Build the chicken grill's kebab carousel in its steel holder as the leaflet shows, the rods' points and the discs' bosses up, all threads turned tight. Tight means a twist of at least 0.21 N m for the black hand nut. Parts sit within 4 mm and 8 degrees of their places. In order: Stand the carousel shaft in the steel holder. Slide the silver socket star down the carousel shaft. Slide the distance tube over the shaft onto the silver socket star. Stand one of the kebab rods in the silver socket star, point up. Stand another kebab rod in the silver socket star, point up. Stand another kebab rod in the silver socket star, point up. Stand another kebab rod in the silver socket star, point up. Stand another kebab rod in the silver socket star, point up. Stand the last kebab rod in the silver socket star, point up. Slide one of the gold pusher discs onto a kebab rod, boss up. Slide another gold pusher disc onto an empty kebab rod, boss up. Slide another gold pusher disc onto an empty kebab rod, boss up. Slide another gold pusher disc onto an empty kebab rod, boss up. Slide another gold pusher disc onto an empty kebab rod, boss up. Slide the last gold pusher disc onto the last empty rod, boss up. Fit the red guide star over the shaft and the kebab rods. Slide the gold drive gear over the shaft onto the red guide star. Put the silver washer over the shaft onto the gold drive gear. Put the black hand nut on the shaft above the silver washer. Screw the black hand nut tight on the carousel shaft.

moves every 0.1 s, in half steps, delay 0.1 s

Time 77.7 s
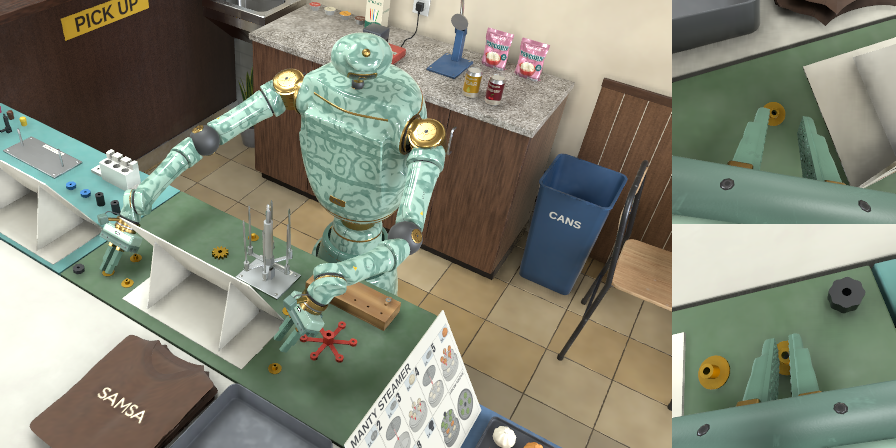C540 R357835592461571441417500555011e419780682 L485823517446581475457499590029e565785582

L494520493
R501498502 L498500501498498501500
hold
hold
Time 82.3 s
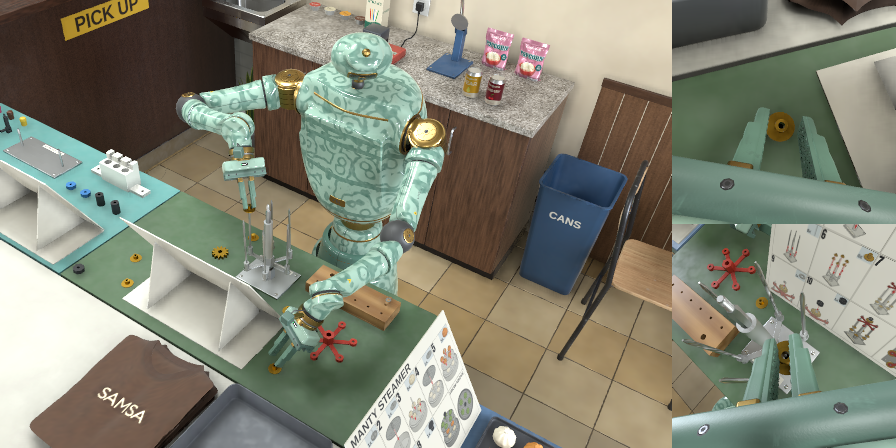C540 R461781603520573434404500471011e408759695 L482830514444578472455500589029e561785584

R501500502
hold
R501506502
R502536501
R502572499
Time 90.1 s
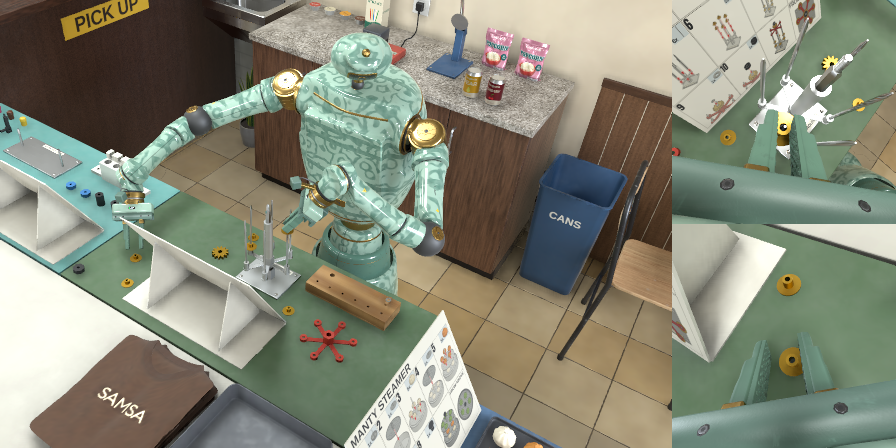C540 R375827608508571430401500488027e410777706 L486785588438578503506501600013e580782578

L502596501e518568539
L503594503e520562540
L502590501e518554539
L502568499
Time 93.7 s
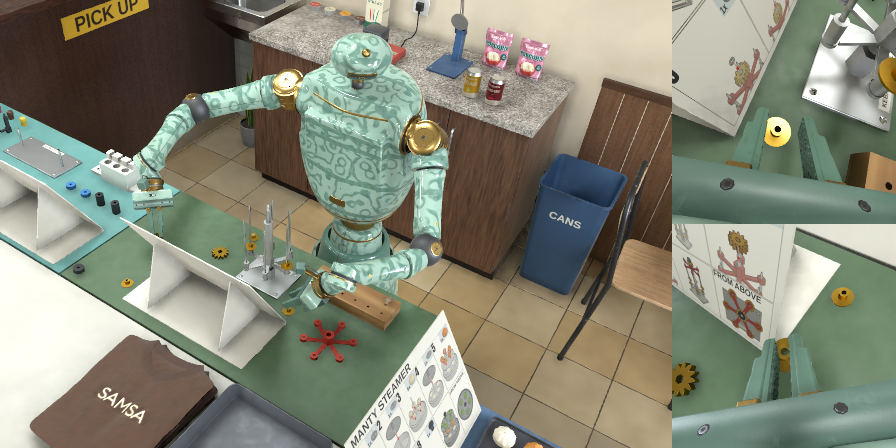C540 R395813610516570431403500477012e408771716 L489830565435571528540500592030e583802591

R597428509499484498500
R596430507499484498500
R598432506499484498500
R600434508502484499500
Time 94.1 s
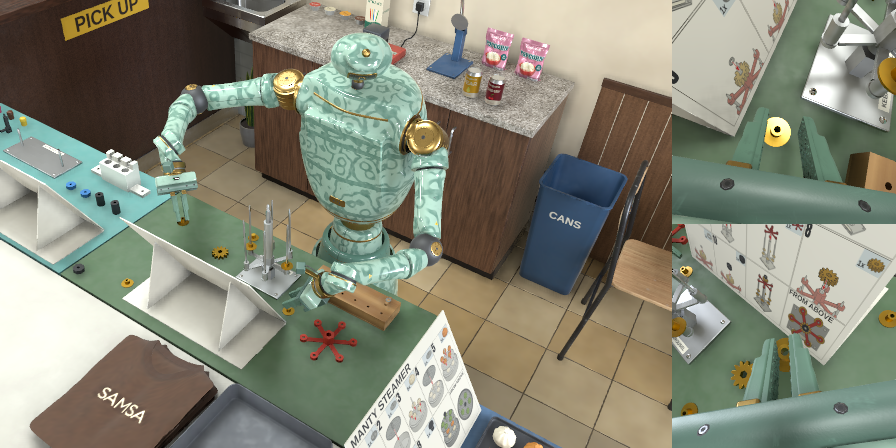C540 R412800611522570432405499468012e406766720 L489830566435571528540500592030e583802591

R602436507502484499500
R604438505500484500500e496474480
R604440505499484498500
R606444504499484498500
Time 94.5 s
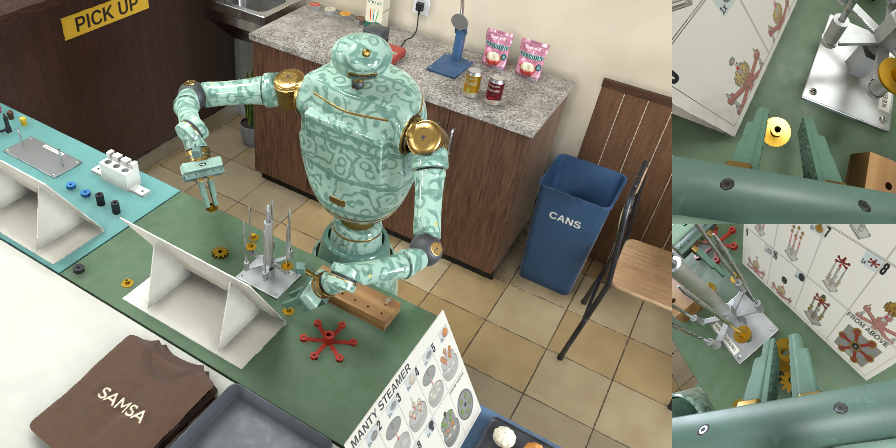C540 R436786612530570436410499457012e406761717 L489830566435571528540500592030e583802591

R607448503499486498500
R609454501500486500500
R613460500500484500500
R613476495500484500500
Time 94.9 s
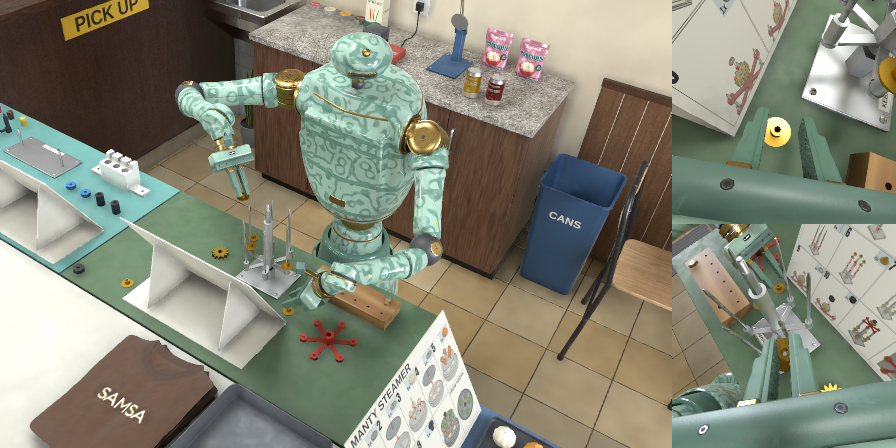C540 R456777612536570439414500449012e406757708 L489830566435571528540500592030e583802591

R608490493500486500500
R569496494
hold
R501498502
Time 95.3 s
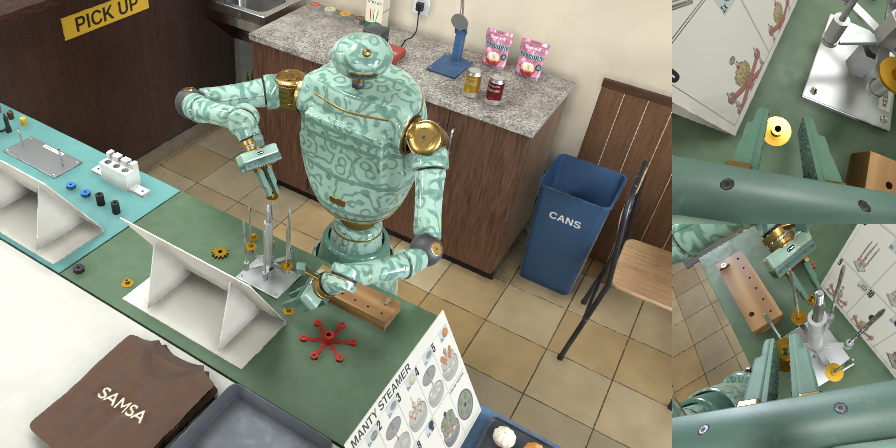C540 R477774610542571443419500441012e408755694 L489830565435571528540500592030e583802591

hold
hold
R500500500500498500500
R501508502
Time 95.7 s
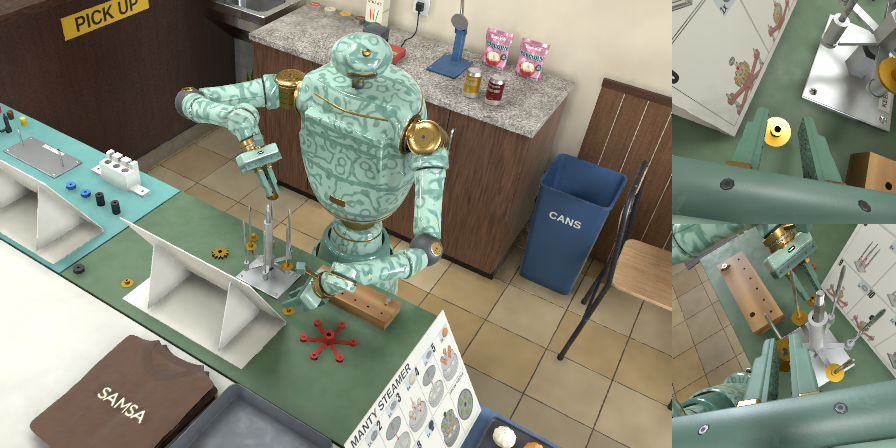C540 R477774610542571443419500441012e408755694 L489830565435571528540500592030e583802591

R501520502499500502500
R501532502497500503500
R501536502
R501528502
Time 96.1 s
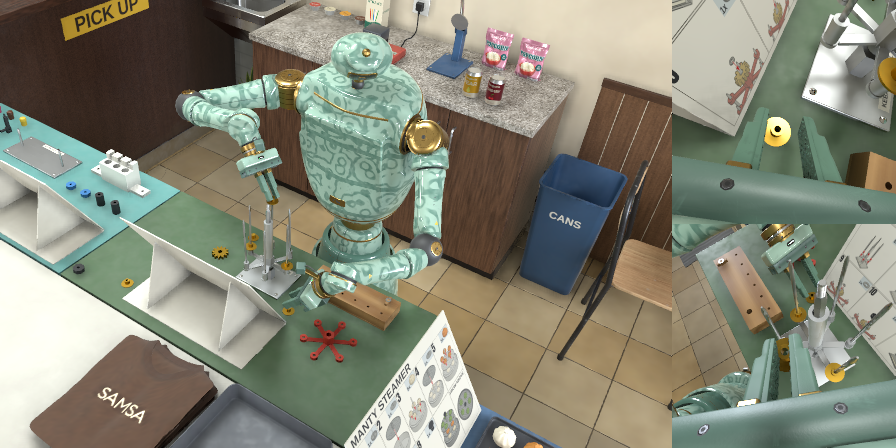C540 R477778610542571443420499440012e408757695 L489830566435571528540500592030e583802591

hold
R500502500
hold
hold
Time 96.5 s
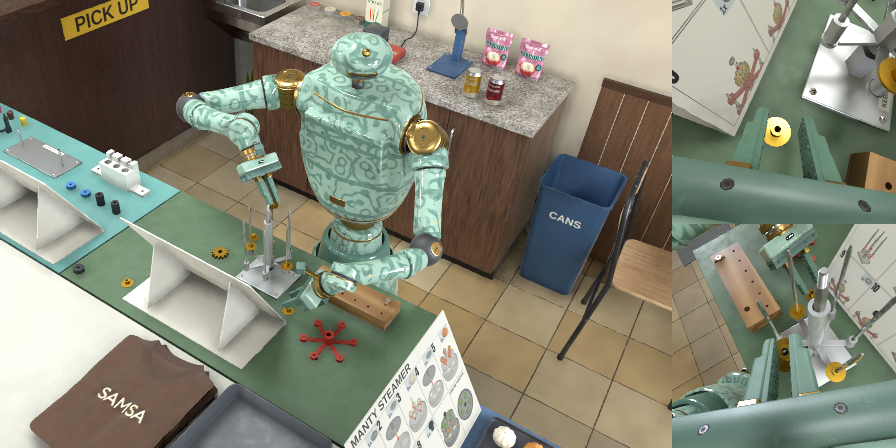C540 R477781610541570442420498440012e408760696 L489830566435571528540500592030e583802591

R501538502501502502500
R501576502
R502592501
R501594502
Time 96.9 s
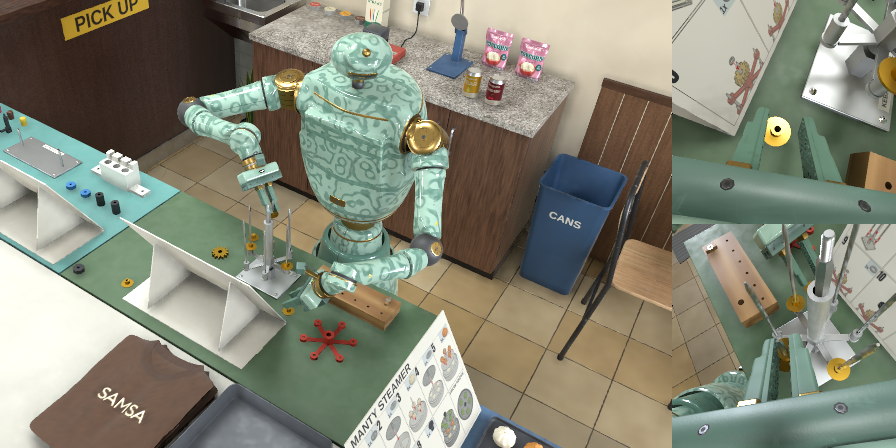C540 R477789610541571442419498441012e409764696 L489830566435571528540500592030e583802591

R503594503
R503588503
R503566503
R501544502
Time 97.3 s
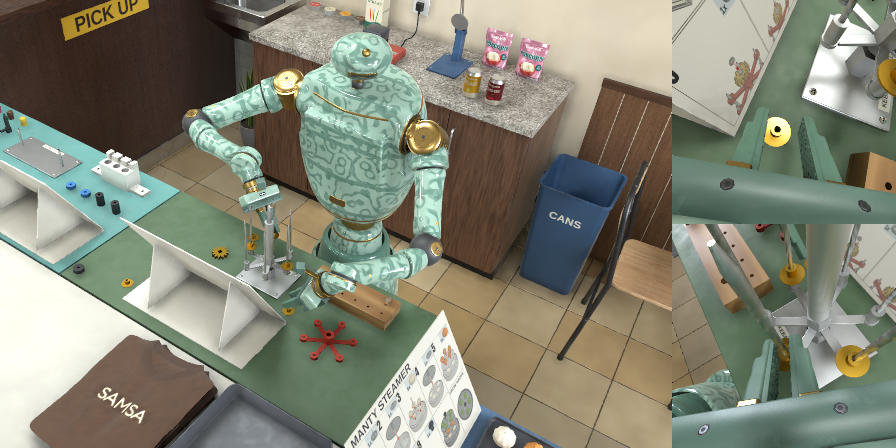C540 R477811610541571442419498441012e411776699 L489830566435571528540500592030e583802591

R501520502
hold
hold
hold
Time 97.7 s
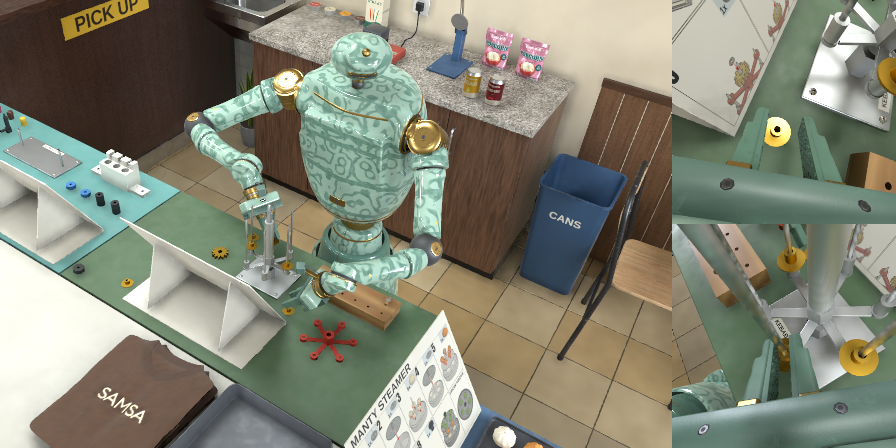C540 R477815610540571442419498441012e412779701 L489830566435571528540500592030e583802591

hold
R500498500502500499512 L500502500
L496520501
R499496502500500500500 L492536500500500500495
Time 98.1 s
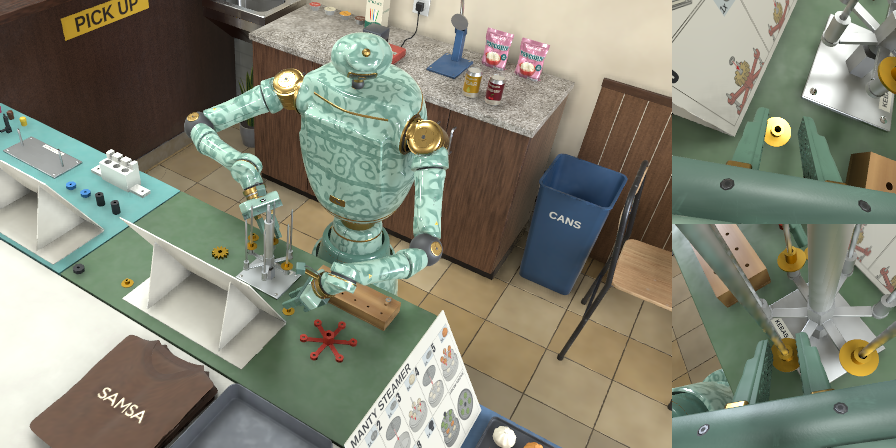C540 R477815610540571442419498441024e412779700 L489830565435571528540500592030e583802591

R490482516 L494532500
R476464530 L498518501
R454458547
R435466555 L500502500500500500475
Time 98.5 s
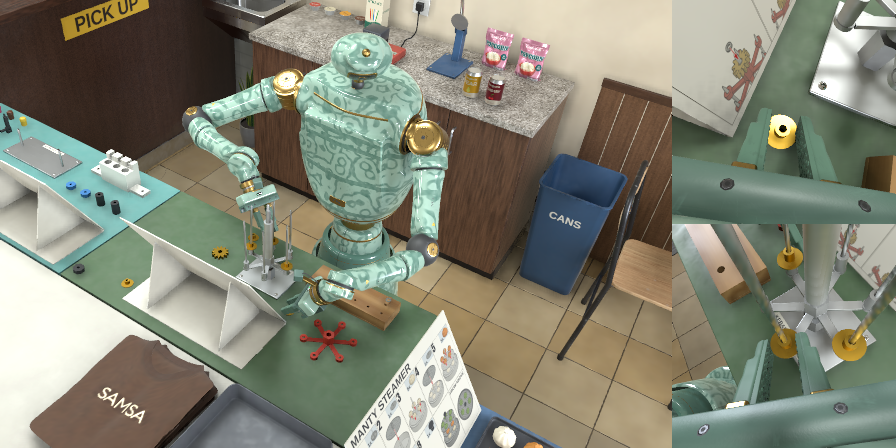C540 R473810615540571442419498441024e410776704 L487836565435571528540500592025e581804593

R420488555
R412506554
R412512555
R420506553499500498500
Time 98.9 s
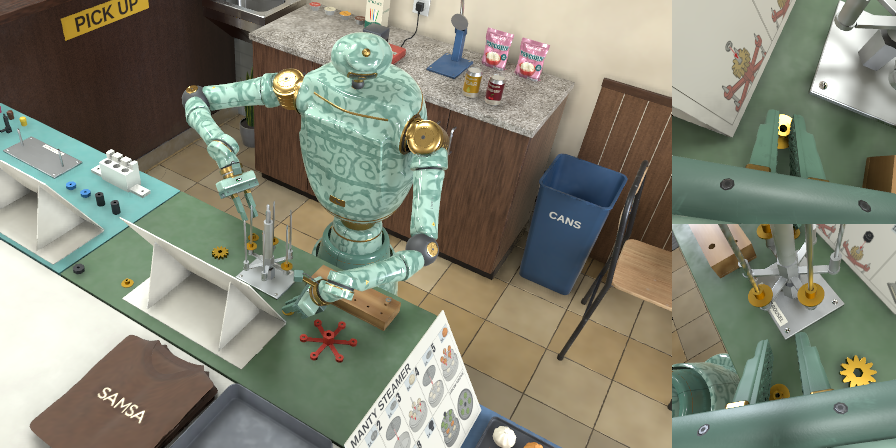C540 R456808626540571442419498441024e407768723 L487836565435571528540500592012e581804593

R448500536
hold
hold
hold
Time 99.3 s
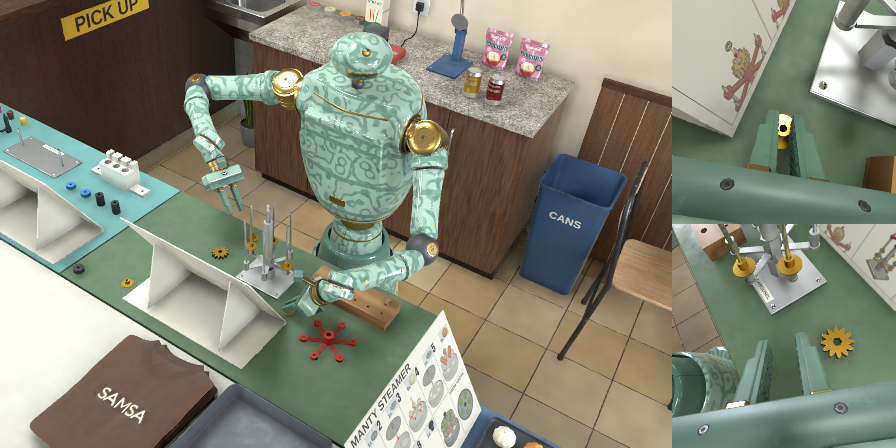C540 R447809633540571442419498441024e408764735 L487836565435571528540500592012e581804593

R500500500
hold
L501474502500506500500
L500430506500518500500
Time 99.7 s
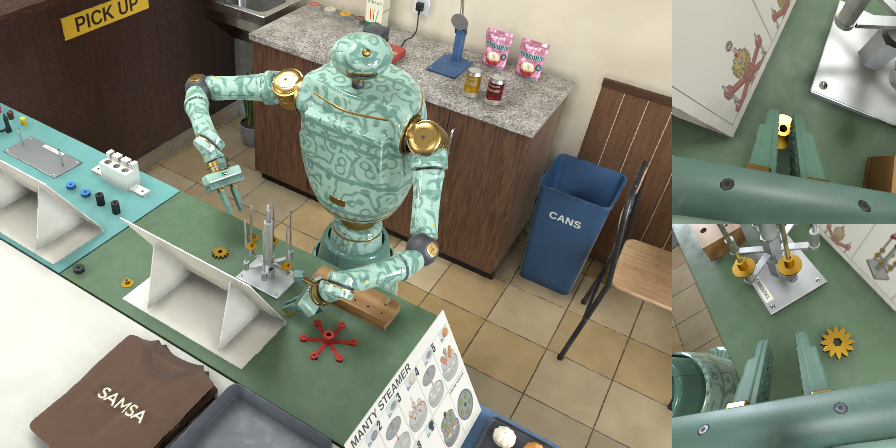C540 R447809633540571442419498441024e408764735 L487836565435571529540500592012e581804593

L497396509500526500500
L493384511500530500500
L491384511500530500500
L488384514500530500500
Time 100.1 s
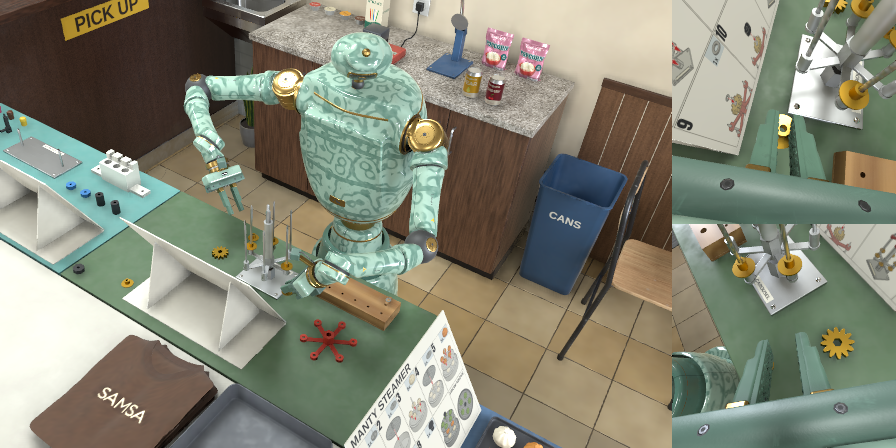C540 R447809632540571442419498441024e408764735 L487815567442571539556501583012e578795586

L484382515501528502500
L479384519502526501500
L471390523502522499500
L462394526500520500500
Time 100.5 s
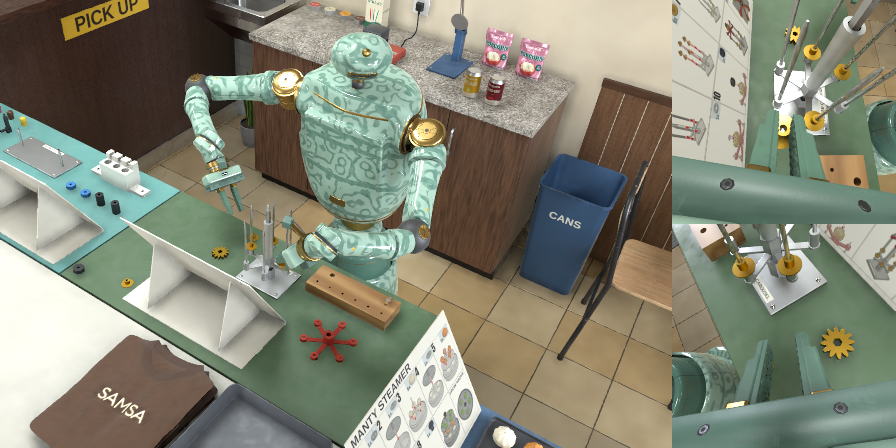C540 R447809632540571442419498441024e408764734 L483792571450571550571500570012e570780579

L451412540500520500500
L442440559500518500500
L454470555500512500500
L478488530
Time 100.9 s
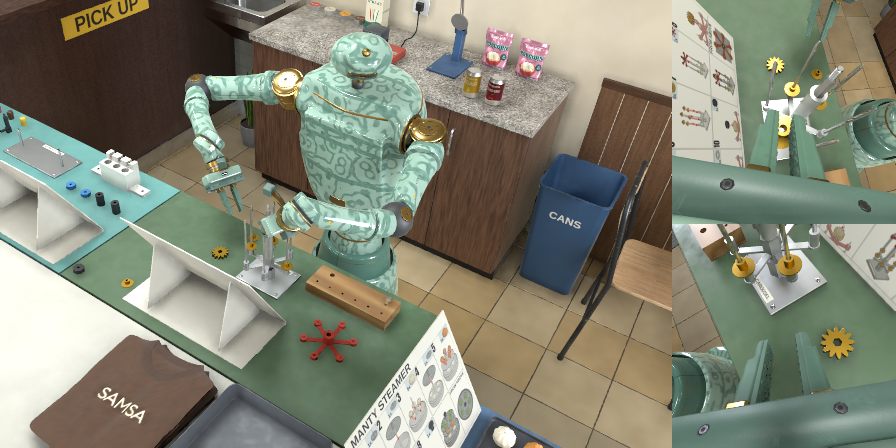C540 R447809632540571442419498441024e408764734 L473776580458571556580500560012e557766578

L496496507501502502500
hold
hold
L500514500
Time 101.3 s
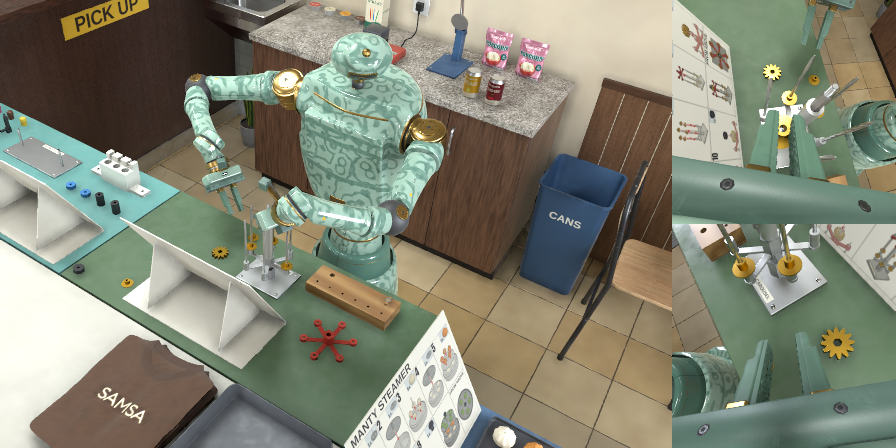C540 R447809632540571442419498441024e408764734 L471775582459571557581500559012e554765579

L500526500498500499500
L500532500
L500530500
L500520500
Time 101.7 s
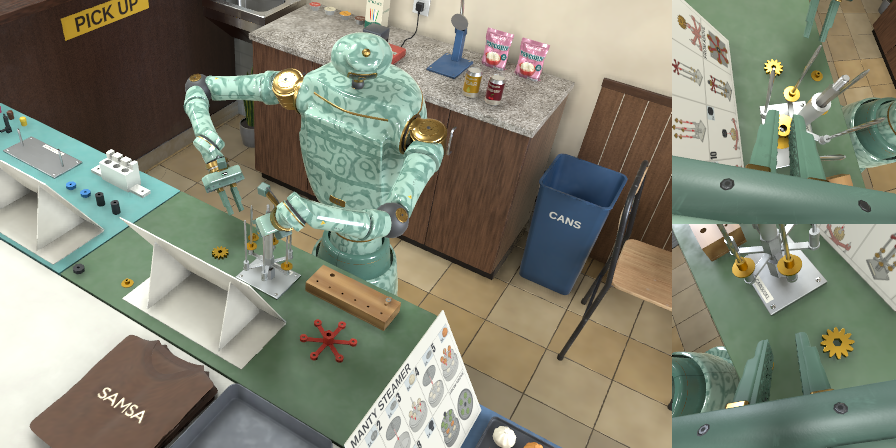C540 R447809632540571442419498441024e408764735 L471781582459572556581500559012e554768580

hold
L502498501
hold
hold
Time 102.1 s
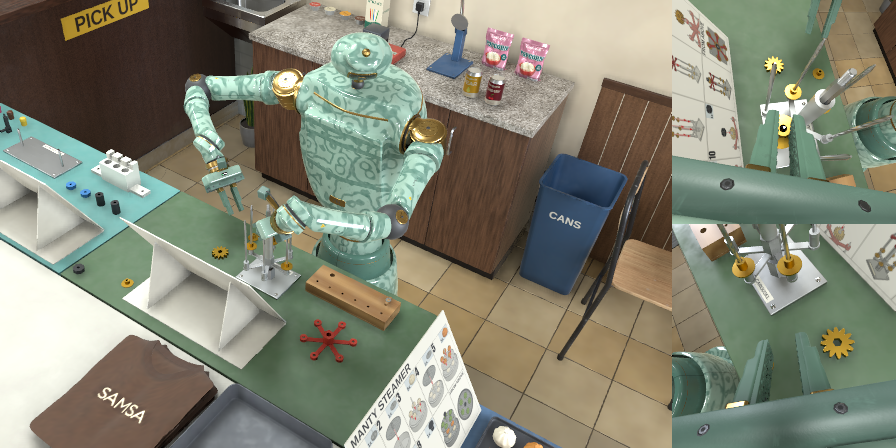C540 R447809632540571442419498441024e408764735 L471782582459572556581500559012e555769580

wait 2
L500538500
L500576500
L500596500
L500592500500498500500
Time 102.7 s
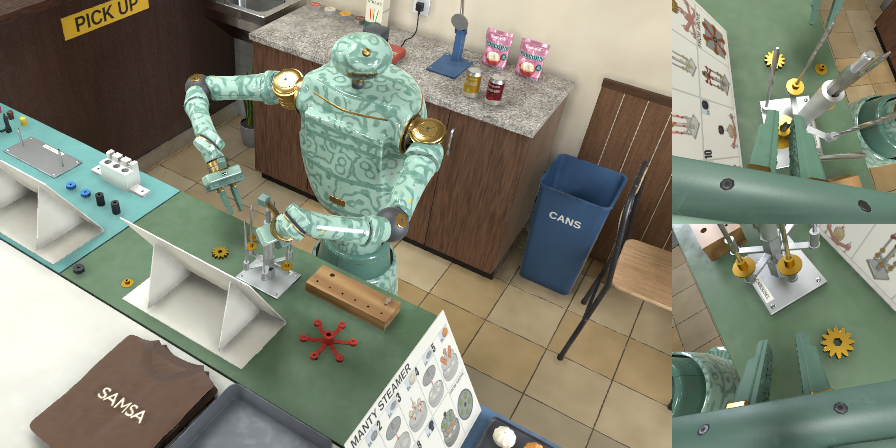C540 R447809633540571442419498441024e408764735 L471790582459572557581500559012e555774581

L502592501
L502588501e499548523
L501568502e496538520
L501546502
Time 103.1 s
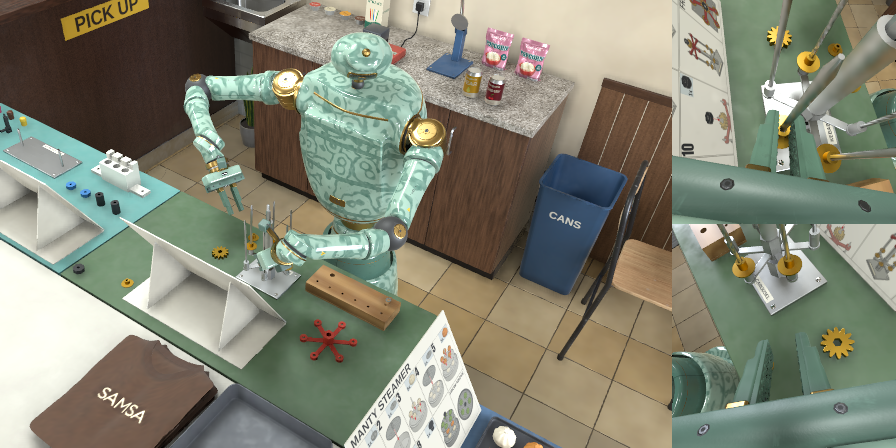C540 R447809632540571442419498441024e408764735 L471810582459571557581500559012e556785585

L502520499
hold
hold
L501500502
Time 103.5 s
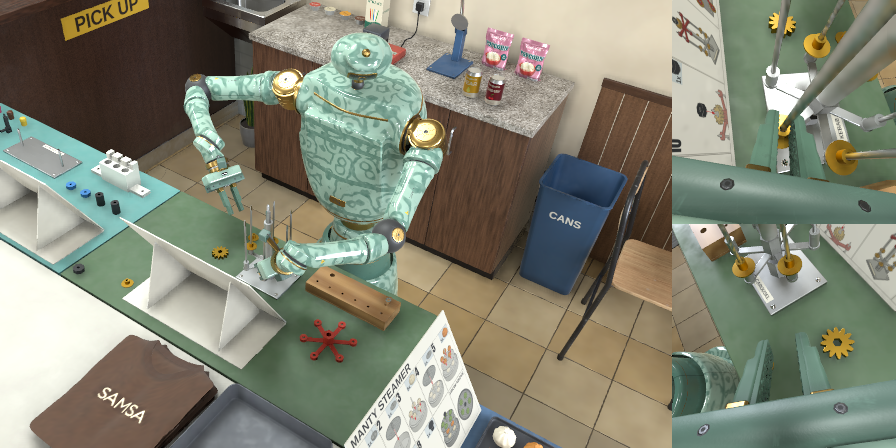C540 R447809632540571442419498441024e408764735 L471816582458571556581500559012e556788587

hold
hold
hold
hold
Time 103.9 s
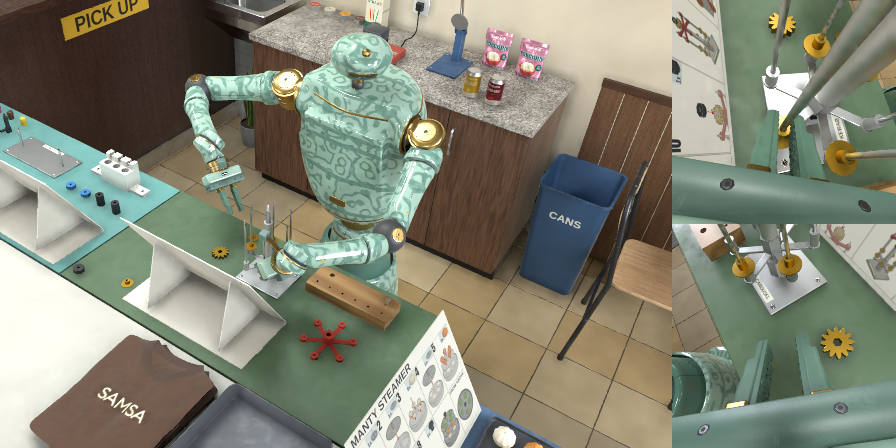C540 R447809632540571442419498441024e408764735 L471816582458571556580500559012e556788587

hold
L500500500500500500512
hold
hold
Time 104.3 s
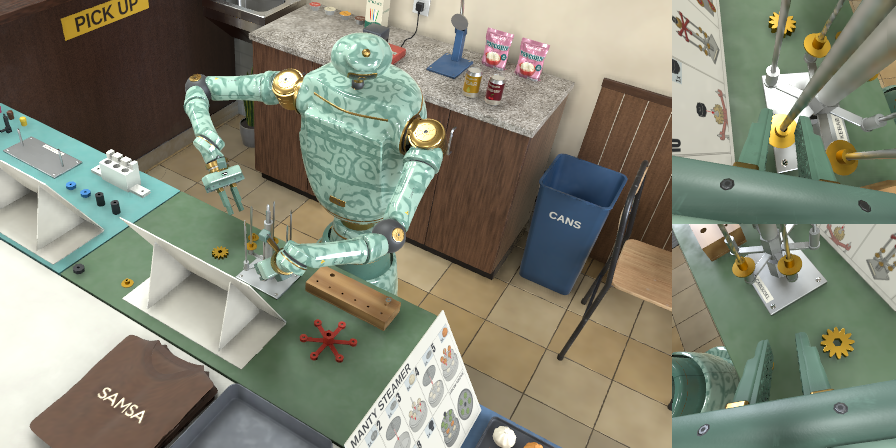C540 R447809632540571442419498441024e408764735 L471816582458571556580500559024e556788587

hold
L502496499
L511480488
L526462474500498500500
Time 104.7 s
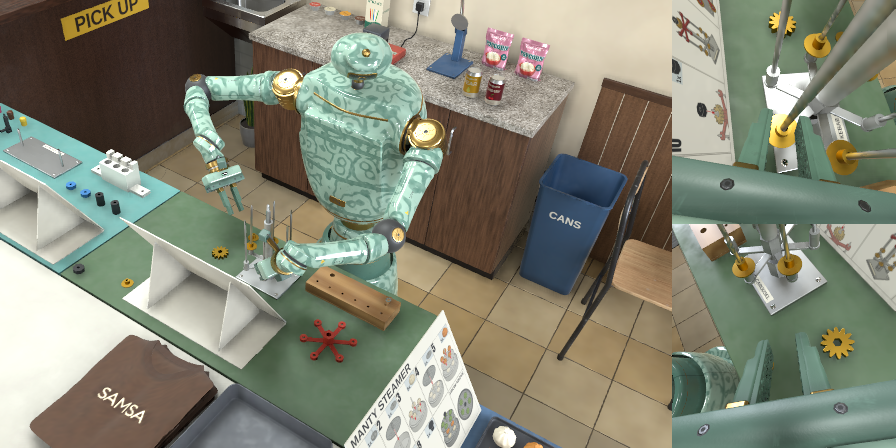C540 R447809632540571442419498441024e408764735 L471815582458571556581500559024e556788587

L552452472500488500500
L576452483500478500503
L590462509500472500500
L591472533500470500500
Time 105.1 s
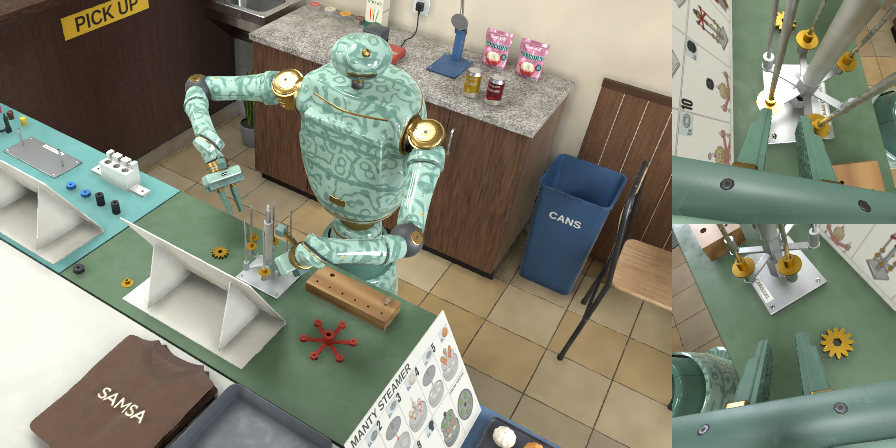C540 R447809632540571442419498441024e408764735 L483806577452572551573501568027e567787583

L577488561502472499500
L558502581502474499500
L534516594502476499500e569540534
L513524600502478499500e543544539
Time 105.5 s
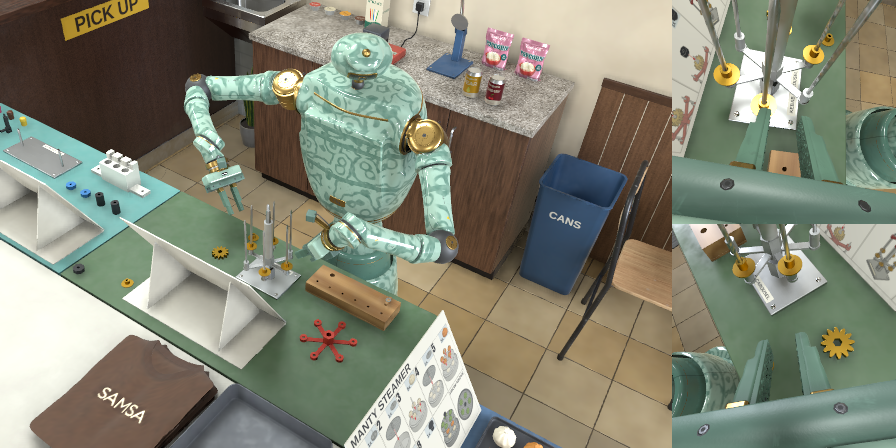C540 R447809632540571442419498441024e408764735 L498805590443572539557501582027e592793584

L494532600502478499500e518544539
L482536599502480499503e499546540
L472538596500482500500e479552542
L463538592500482500500
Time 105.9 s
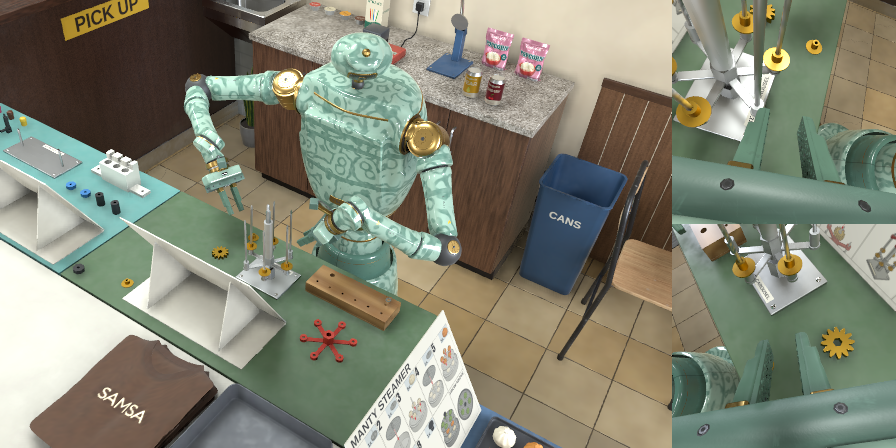C540 R447809633540571442419498441024e408764735 L496812611437572531544500590030e597802593

L454540589500484500500
L445540583500486500500
L437540575500488500500e435548563
L429540569500488500500e429544569
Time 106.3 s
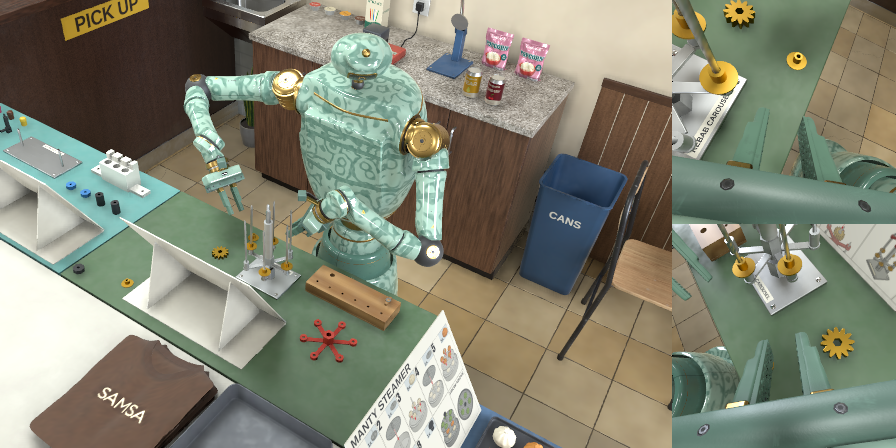C540 R447809632540571442419498441024e408764734 L486820629434571523533500594030e587813603

L421538557500490500500e427532563
L413534545498492501500
L404530529498492501500
L403524512500494500500
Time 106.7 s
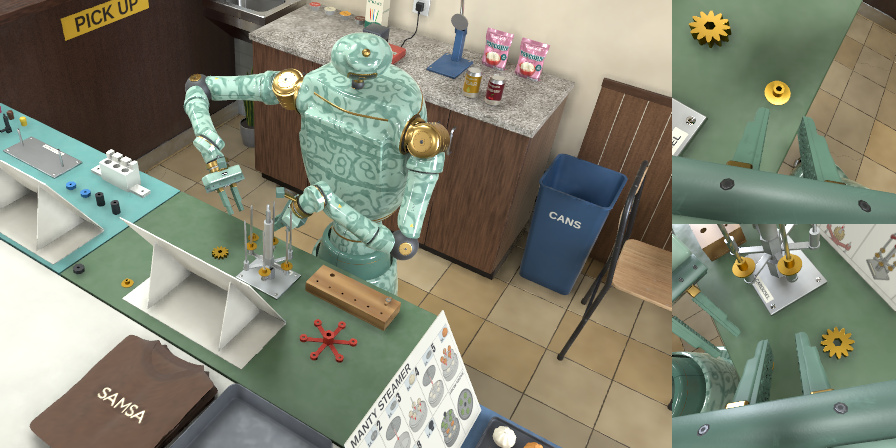C540 R447809632540571442419498441024e408764734 L469827640432571519526500597030e572820616

L436514502500496500500
L477504499
hold
hold
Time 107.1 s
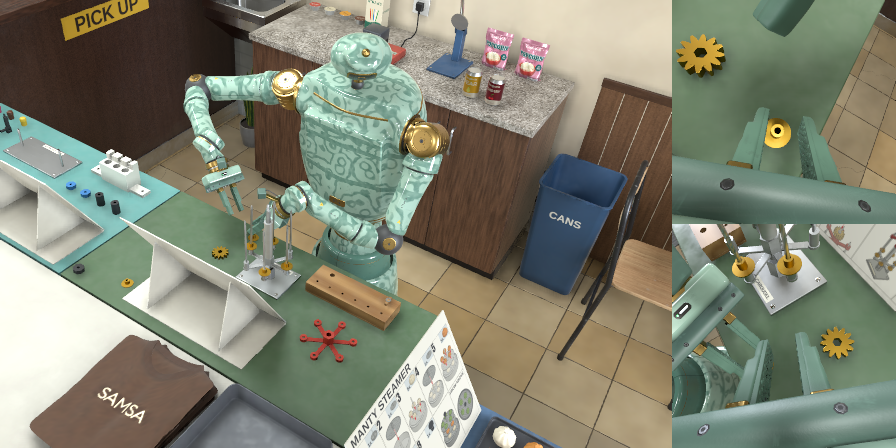C540 R447809632540571442419498441024e408764734 L457830642432571517523499597030e561819620

hold
hold
hold
L502502499
hold
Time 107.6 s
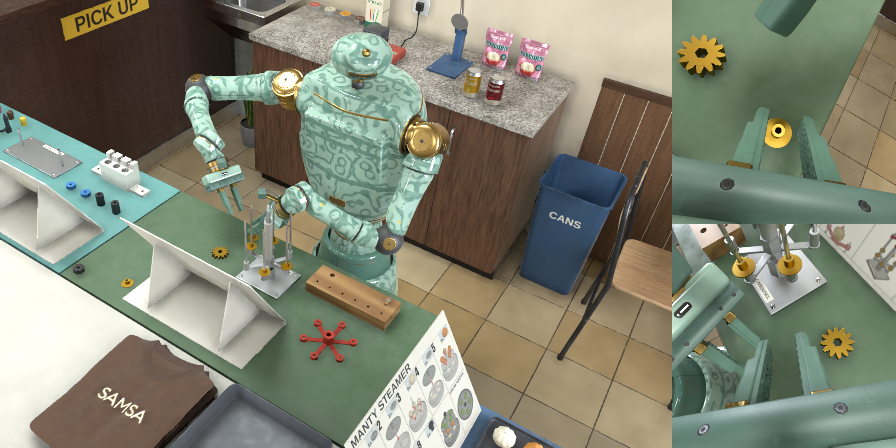C540 R447809633540571442419498441024e408764735 L457830641432571517523500597030e561819620

hold
hold
L498516499
L496530499499500502495
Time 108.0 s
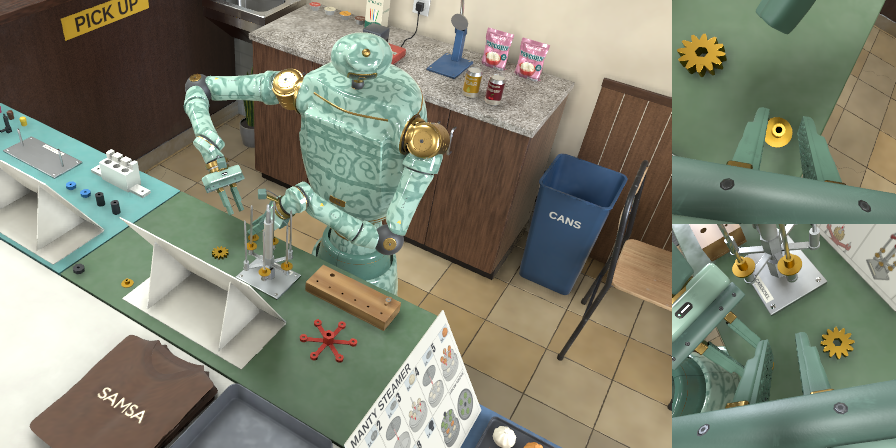C540 R447809633540571442419498441024e408764735 L457830641432571517524500597030e561819620

L496528501
L500518500
hold
hold
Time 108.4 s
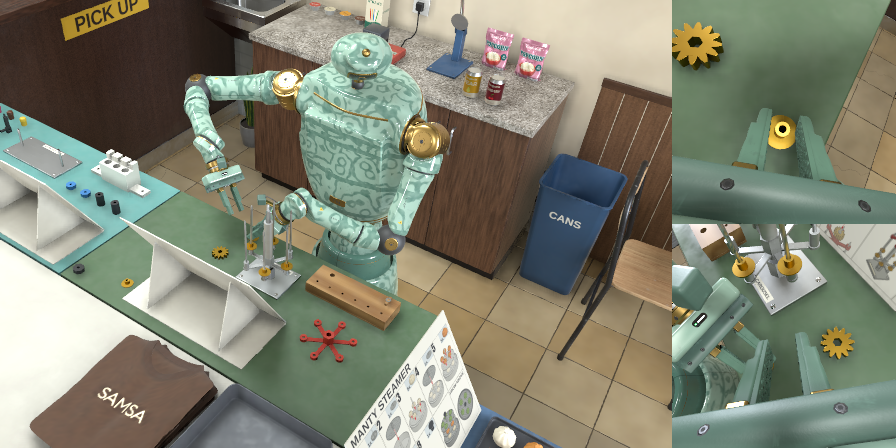C540 R447809633540571442419498441024e408764735 L457836641431571516524500597025e562820621

hold
L500500500500500500475
hold
hold
hold
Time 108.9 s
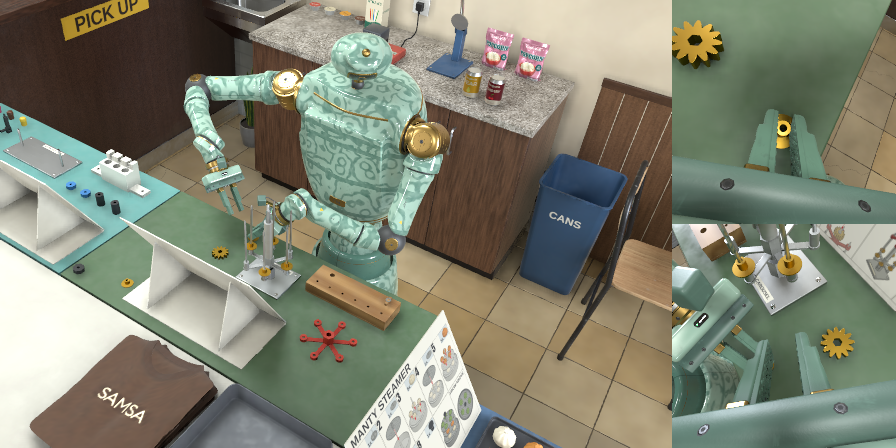C540 R447809632540571442419498441024e408764735 L457836641431571517524500597013e563820621

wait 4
L501498502
hold
hold
hold
L507476510
L515456523
L520450532
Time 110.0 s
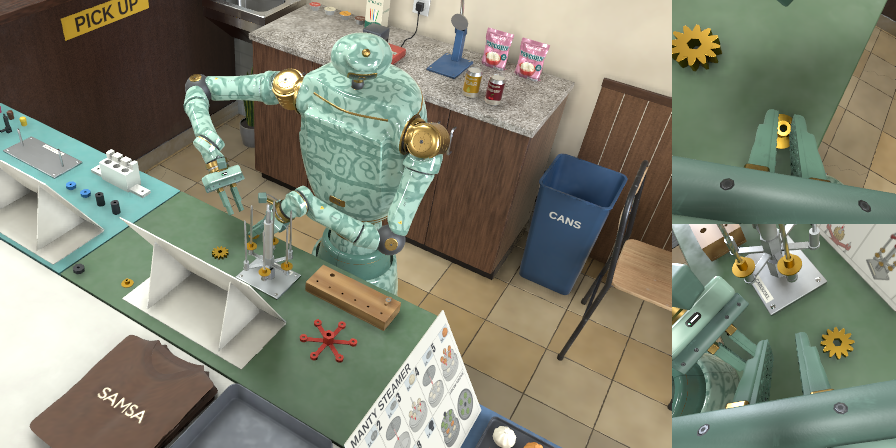C540 R447809632540571442419498441024e408764735 L457834642431570517524500597013e562820621

L522458537
L514474525
L505490511
hold
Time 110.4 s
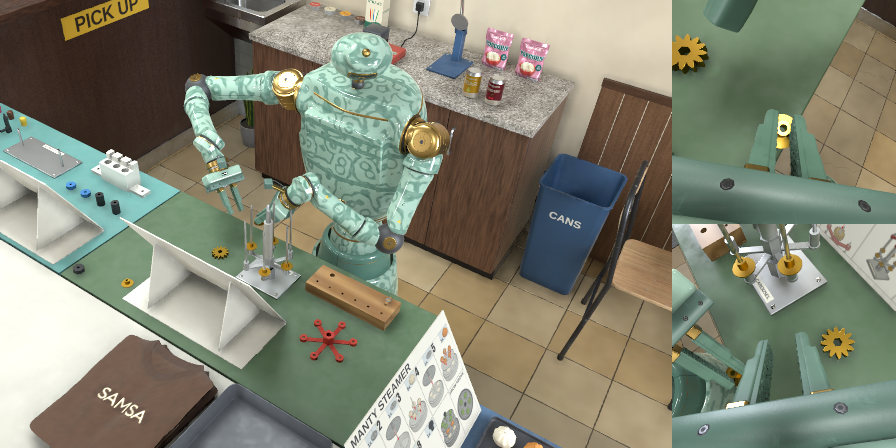C540 R447809633540571442419498441024e408764735 L461826648431570516523500597013e562821623

hold
B500499501
B502493509
B504480523
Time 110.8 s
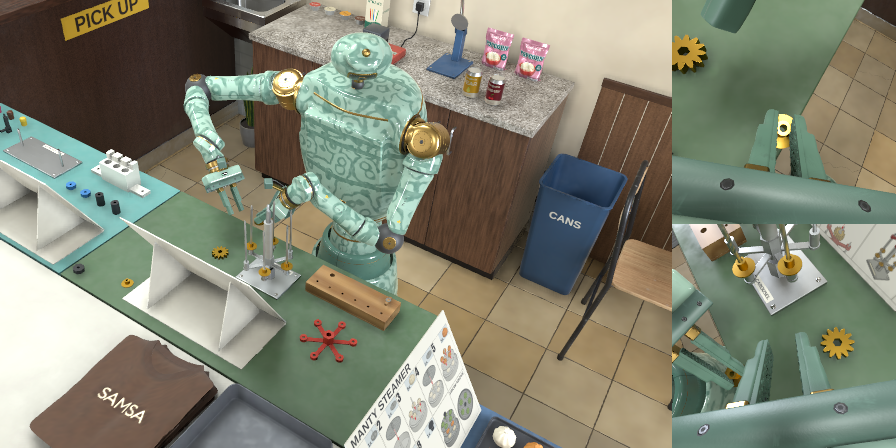C540 R447809632541571442419498441024e408764734 L461826648431570516523500597013e562821623

B507467538
B511458550
B513453557
L501500498 B512452558
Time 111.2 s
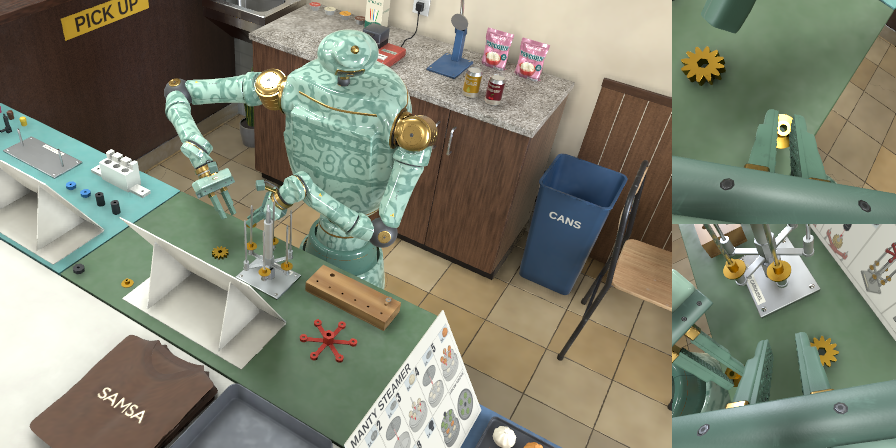C540 R442809626547571447427498432024e393764725 L454826643430571508511500599013e557821630

B511455554
B509464543
B506476528
B502489512
